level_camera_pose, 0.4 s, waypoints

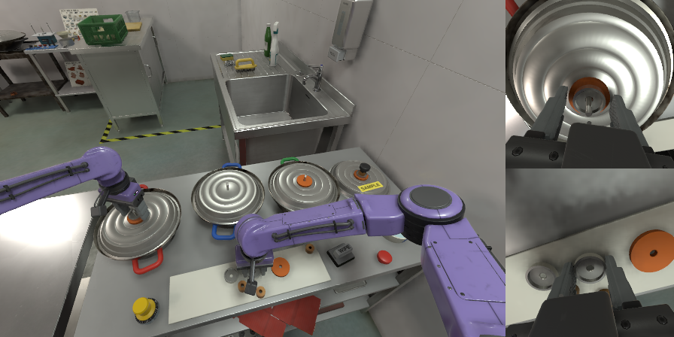R 4 657 248, 0 100 0, 100 0 10, 41. L -363 564 385, 0 100 0, 98 0 -22, 58. Base. Camera 682, 0 70 72, 100 0 0
R501664312500600500600500510041 L409641346500600500598500478058 B500500500

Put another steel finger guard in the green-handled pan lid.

R511651327500600500600500510031 L410637346500600500598500478058
